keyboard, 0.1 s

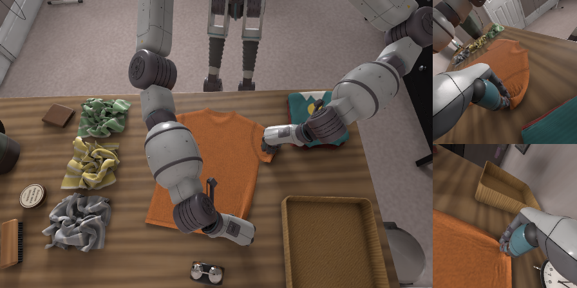R 23 839 61, 0 100 0, 91 0 -41, 0, tips 21 49 153, 29 65 155, 4 60 154. L 166 838 362, 1 100 0, 100 -1 -9, 0, tips 21 -51 154, 29 -68 156, 4 -58 154. Base. Camera 1641, -5 91 41, 100 6 0

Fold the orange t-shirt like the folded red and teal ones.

R> f1
